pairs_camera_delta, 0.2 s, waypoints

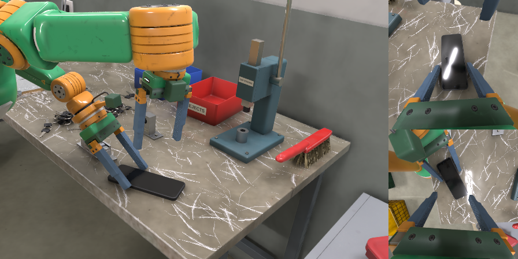R -71 17 717, -17 87 47, 79 -16 59, 80. L -132 96 788, 57 81 16, -34 41 -85, 68. Camera 473, 9 -88 -46

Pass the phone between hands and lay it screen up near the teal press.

R: rotation rx=+0.0 ry=+0.1 rz=+0.1 | L: position x=+0 y=+1 z=+1 rotation rx=+0.0 ry=-0.1 rz=+0.1 grip=-40
